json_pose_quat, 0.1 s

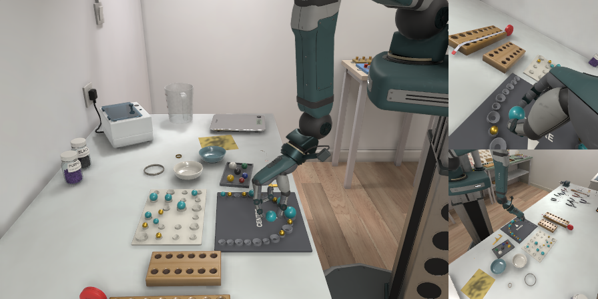R 326 349 58, -14 30 -94, 90 43 0, 13, tips 15 26 124, 15 64 125, 6 44 64. Camera 172 1036 570, 33 -83 -44, -93 -36 -1
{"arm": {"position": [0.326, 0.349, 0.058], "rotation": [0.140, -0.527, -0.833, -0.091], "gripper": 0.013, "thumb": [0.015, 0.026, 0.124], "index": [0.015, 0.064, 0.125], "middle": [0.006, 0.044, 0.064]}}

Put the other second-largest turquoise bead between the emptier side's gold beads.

{"arm": {"position": [0.294, 0.337, 0.047], "rotation": [0.145, -0.513, -0.842, -0.087], "gripper": 0.000, "thumb": [0.016, 0.034, 0.123], "index": [0.016, 0.056, 0.124]}}
